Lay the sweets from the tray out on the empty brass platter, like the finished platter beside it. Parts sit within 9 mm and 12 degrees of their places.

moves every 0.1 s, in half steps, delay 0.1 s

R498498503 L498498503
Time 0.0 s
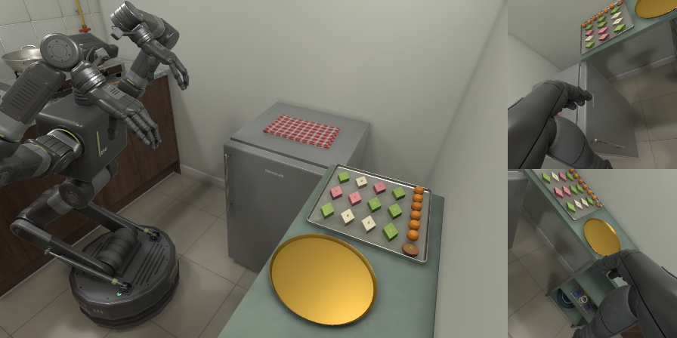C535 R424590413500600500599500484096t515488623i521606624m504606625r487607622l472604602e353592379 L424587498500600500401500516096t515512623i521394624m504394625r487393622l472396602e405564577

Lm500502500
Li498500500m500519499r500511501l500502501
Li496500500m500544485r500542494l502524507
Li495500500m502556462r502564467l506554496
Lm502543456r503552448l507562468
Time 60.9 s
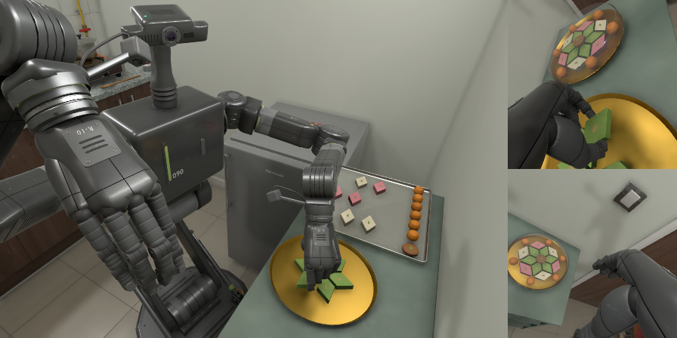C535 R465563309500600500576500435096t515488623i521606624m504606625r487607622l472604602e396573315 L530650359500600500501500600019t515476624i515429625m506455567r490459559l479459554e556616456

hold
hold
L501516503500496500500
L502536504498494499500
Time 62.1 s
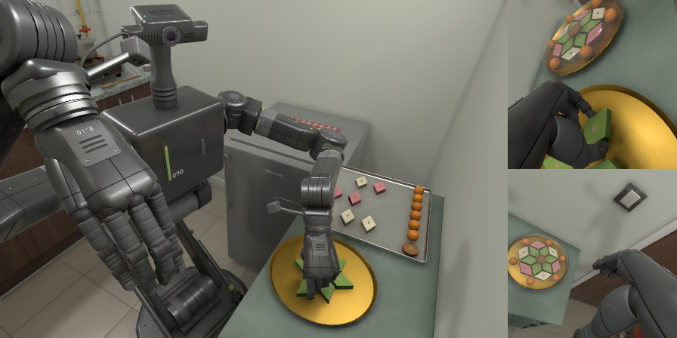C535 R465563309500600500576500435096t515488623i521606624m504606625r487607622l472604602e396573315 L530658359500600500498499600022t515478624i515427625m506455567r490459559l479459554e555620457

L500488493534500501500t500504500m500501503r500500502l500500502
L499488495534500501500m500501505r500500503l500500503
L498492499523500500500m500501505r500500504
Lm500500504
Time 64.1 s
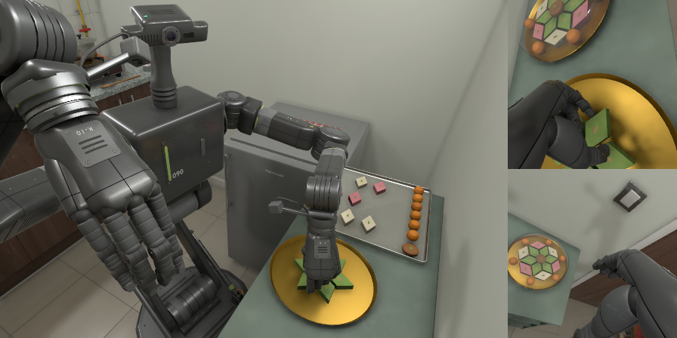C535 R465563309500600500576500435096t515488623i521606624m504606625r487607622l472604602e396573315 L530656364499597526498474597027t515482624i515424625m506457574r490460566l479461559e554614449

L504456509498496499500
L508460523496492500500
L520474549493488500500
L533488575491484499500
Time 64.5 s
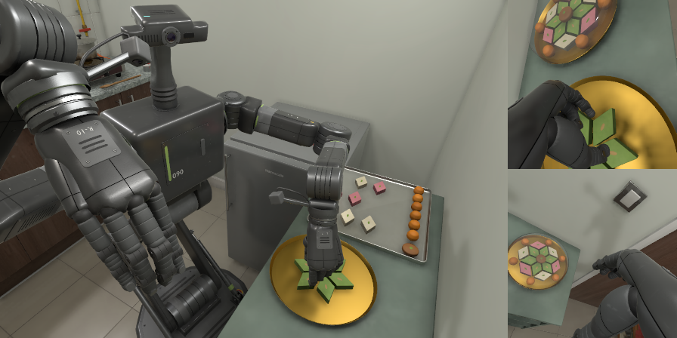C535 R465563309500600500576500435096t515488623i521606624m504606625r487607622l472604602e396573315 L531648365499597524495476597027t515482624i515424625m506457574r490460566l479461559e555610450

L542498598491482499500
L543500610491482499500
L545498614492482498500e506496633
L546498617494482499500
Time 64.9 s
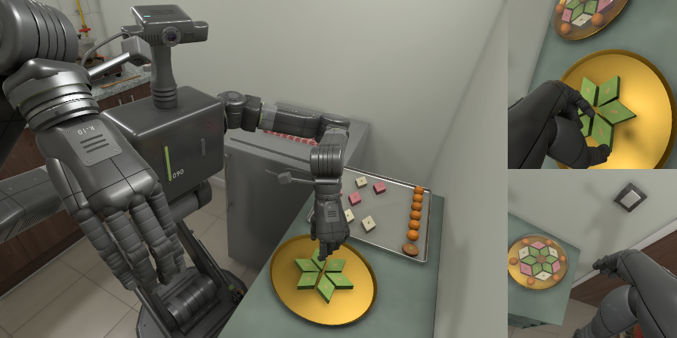C535 R465563309500600500576500435096t515488623i521606624m504606625r487607622l472604602e396573315 L539647382497598517483482597027t515482624i515424625m506457574r490460566l479461559e559611471

L547498615494482499500
L547500615492482498500
L545498614492482498500
L545498614492482498500
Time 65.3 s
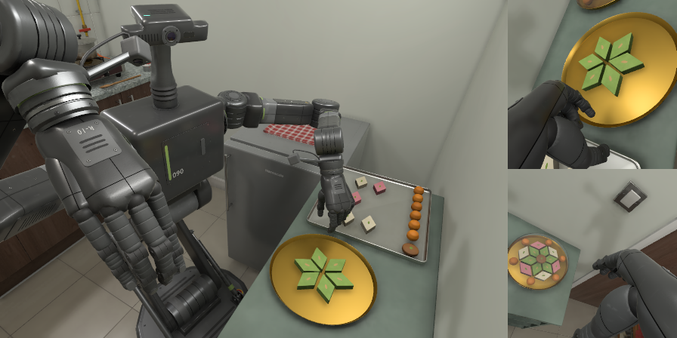C535 R465563309500600500576500435096t515488623i521606624m504606625r487607622l472604602e396573315 L548647405497599511471488595027t515482624i515424625m506457574r490460566l479461559e556610500

L546498612492482498500
L546500612493482496500
L546498612493482496500
L544498608493482496500
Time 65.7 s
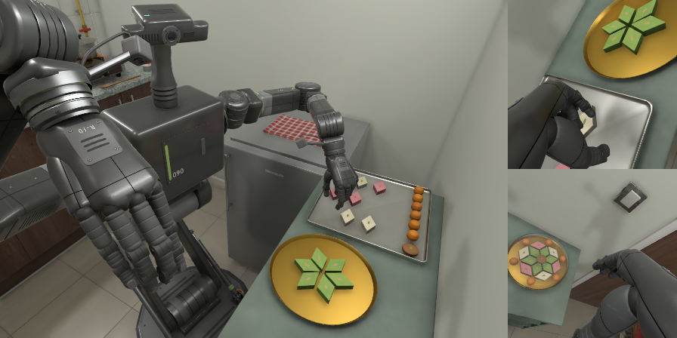C535 R465563309500600500576500435096t515488623i521606624m504606625r487607622l472604602e396573315 L558647428498600505458495591027t515482624i515424625m506457574r490460566l479461559e544604526

L538498594493484496500
L530500573495488497500
L517500542
hold
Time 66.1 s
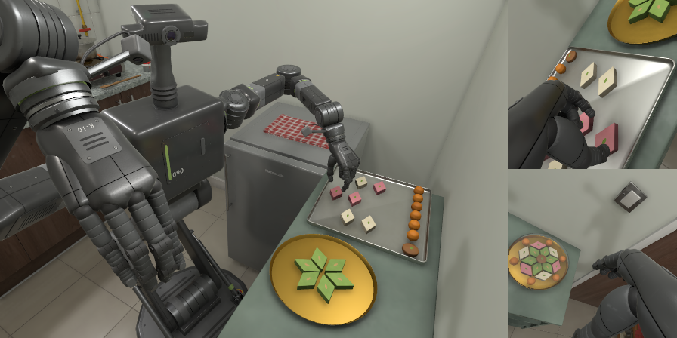C535 R465563309500600500576500435096t515488623i521606624m504606625r487607622l472604602e396573315 L566647447500600500449500586027t515482624i515424625m506457574r490460566l479461559e528594542

hold
L501498498
L501498498
L501510498
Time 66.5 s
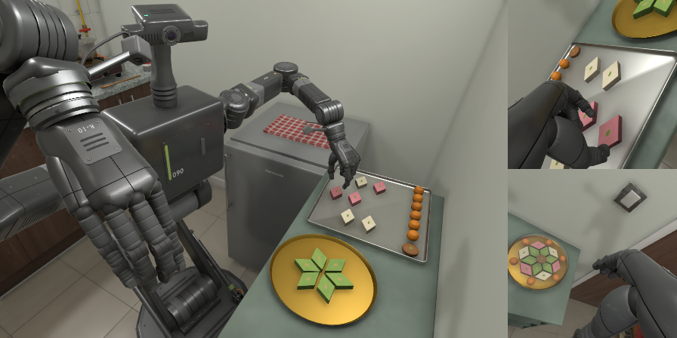C535 R465563309500600500576500435096t515488623i521606624m504606625r487607622l472604602e396573315 L567647449500600500448501586027t515482624i515424625m506457574r490460566l479461559e526593543

L500534496502500501500
L500546496
L499542497
L500530500t500495500i500505500
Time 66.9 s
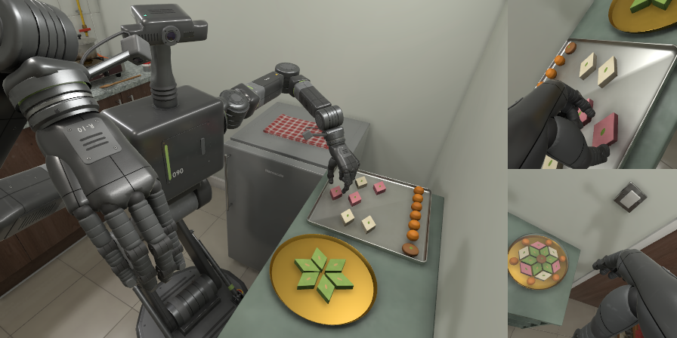C535 R465563309500600500576500435096t515488623i521606624m504606625r487607622l472604602e396573315 L567653449500600500448500586027t515482624i515424625m506457574r490460566l479461559e528594542

L500518500
Lt500495500
Lt500496500i500505500
Lt499500500i500501500
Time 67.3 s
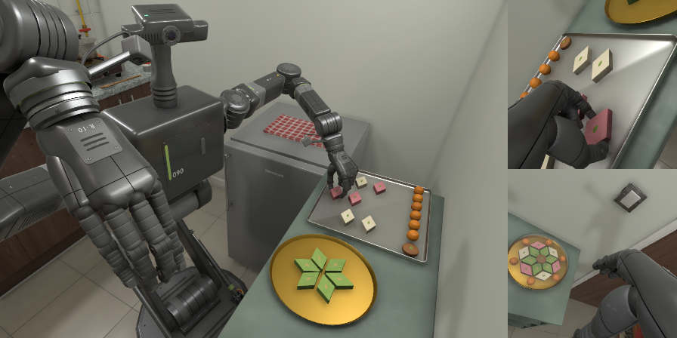C535 R465563309500600500576500435096t515488623i521606624m504606625r487607622l472604602e396573315 L567657449500600500448500585021t515478625i515428625m506457574r490460566l479461559e528594542

Lt500496499i500504499m500500499r500499499l500500499
Lt500495499i500505499m500500497r500500497l500500497
L500500500t501493499i501506499
Lm500500497r500500497
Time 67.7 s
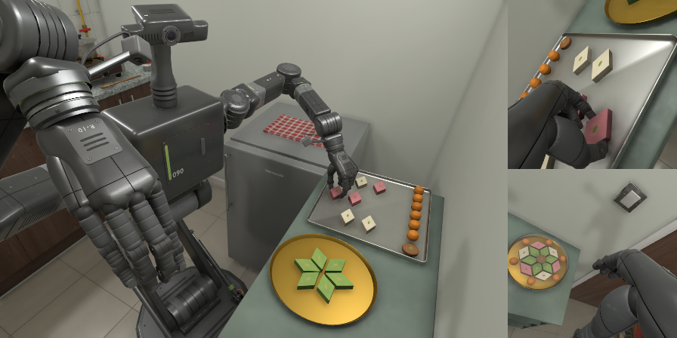C535 R465563309500600500576500435096t515488623i521606624m504606625r487607622l472604602e396573315 L567657449500600500448500585019t515477624i515429625m506457572r490460564l479461558e528594542

L500490500m500500497r500500497l501499498
L498472499i500506499m500500497l501499498
L497458494500502500500m500500497r500499498e498508503
L493450489500506500500r500499498l500499498e502508497
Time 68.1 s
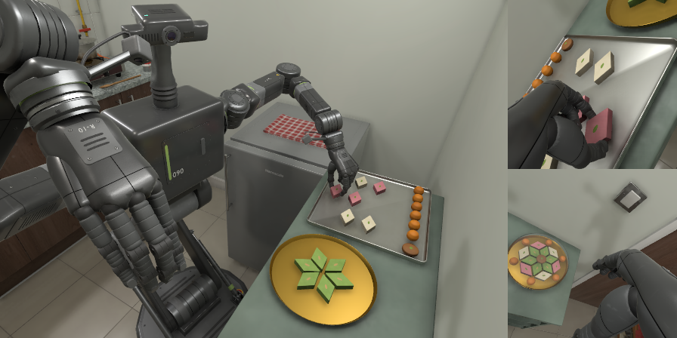C535 R465563309500600500576500435096t515488623i521606624m504606625r487607622l472604602e396573315 L567654449500600500448500586019t515477624i515429625m506456569r490460561l479460555e528594542

L484458472500512500500
L472472452500518500500
L461488431500522500500
L453496417500522500500
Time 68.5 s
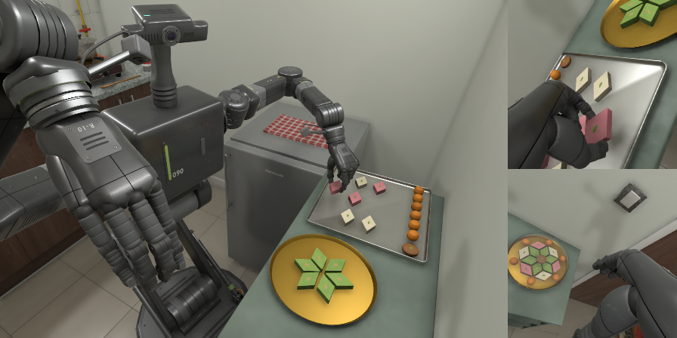C535 R465563309500600500576500435096t515488623i521606624m504606625r487607622l472604602e396573315 L563647442500600500457500590019t515477624i515429625m506456567r490459560l479459553e531596540

L449498413500522500500
L444498410500522500500
L444498410500522500500
L445498411500520500500e557530410
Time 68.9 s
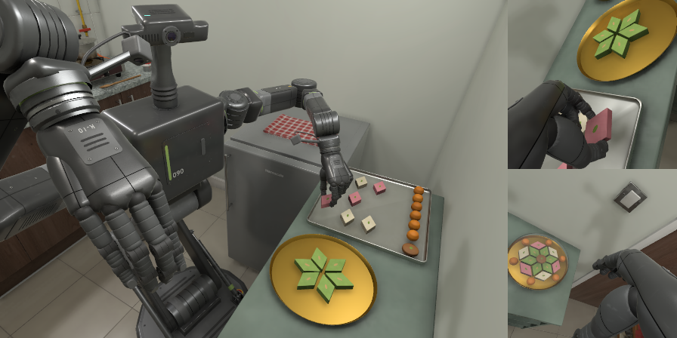C535 R465563309500600500576500435096t515488623i521606624m504606625r487607622l472604602e396573315 L552647424500600501471499596019t515477624i515429625m506456567r490459560l479459553e543603528

L447498412500520500500e551526407
L447498412498522499500e544524400
L445500411497522501500e537524399
L447498412500522500500
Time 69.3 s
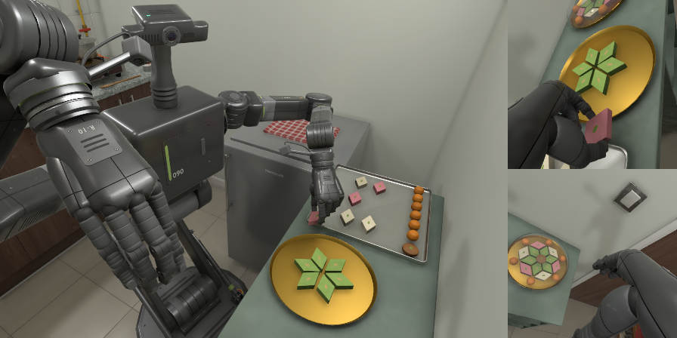C535 R465563309500600500576500435096t515488623i521606624m504606625r487607622l472604602e396573315 L541647406500600501486500599019t515477624i515429625m506456567r490459560l479459553e553609508

L451504421500520500500
L459512435498516499500
L472514456497510501500
L485506482
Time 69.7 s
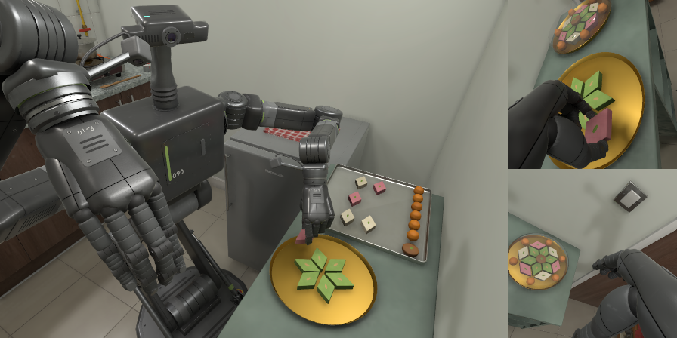C535 R465563309500600500576500435096t515488623i521606624m504606625r487607622l472604602e396573315 L532649390500600501499499600019t516477624i515429625m506456567r490459559l479459553e558613489

L497500498500502500500t499495499m500499499r500499499
hold
hold
L502518504
